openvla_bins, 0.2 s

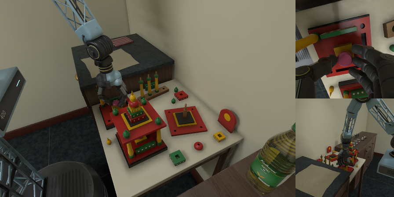R -164 11 817, 9 77 64, 98 -17 7, 33, tips 0 -29 175, 30 23 177, 0 27 178, -30 21 177. Base. Camera 1364, -7 -77 -63

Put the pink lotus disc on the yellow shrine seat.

128 132 131 128 128 128 30 128 128 128 128 128 128 128 128 128 128 128 128 128 128 128
